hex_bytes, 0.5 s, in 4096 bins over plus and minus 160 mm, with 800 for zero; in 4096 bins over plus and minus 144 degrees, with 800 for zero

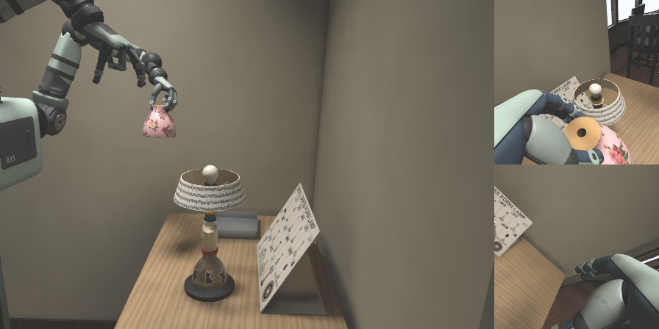R -267 72 868, 0 100 0, 99 0 -16, 81, tips 13 -11 103, 20 89 104, 5 90 105, -9 33 56. L -280 194 1342, -19 82 -54, -95 -1 33, 37, tips 12 -13 104, 19 -62 105, 5 -63 105, -8 -36 47. Base. Camera 1457, 1 27 96, 100 -3 0

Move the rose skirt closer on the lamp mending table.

800801801800800800000800800800800800800800800800800800800AD365C9EB8047F6803B8C800800800800800800800800800800800800800800800
